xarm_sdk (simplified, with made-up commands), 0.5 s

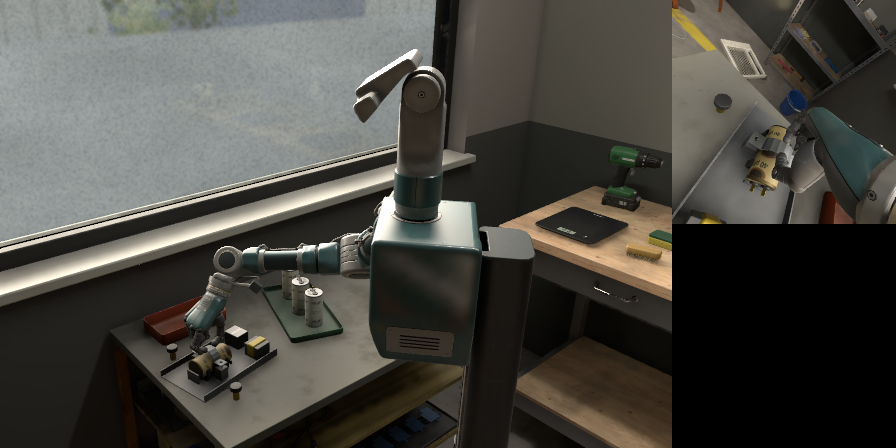R 539 -307 885, 0 -1 -100, 47 88 -1, 8, tips 18 30 107, 18 62 108, 6 44 65, -9 41 58, -21 40 53. Base. Camera 31 973 1800, 14 -91 -39, -99 -16 1
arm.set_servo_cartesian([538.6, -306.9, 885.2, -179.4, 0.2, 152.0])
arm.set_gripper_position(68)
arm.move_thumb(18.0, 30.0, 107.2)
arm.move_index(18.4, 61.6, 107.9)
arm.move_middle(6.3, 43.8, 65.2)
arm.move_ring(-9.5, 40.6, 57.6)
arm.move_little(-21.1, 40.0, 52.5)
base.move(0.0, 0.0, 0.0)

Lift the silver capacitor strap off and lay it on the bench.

arm.set_servo_cartesian([474.1, -304.1, 909.2, -179.4, 0.2, 151.9])
arm.set_gripper_position(0)
arm.move_thumb(18.1, 34.2, 104.4)
arm.move_index(19.4, 55.3, 105.3)
arm.move_middle(6.3, 44.8, 62.8)
arm.move_ring(-10.3, 42.5, 56.1)
arm.move_little(-20.9, 41.0, 51.4)
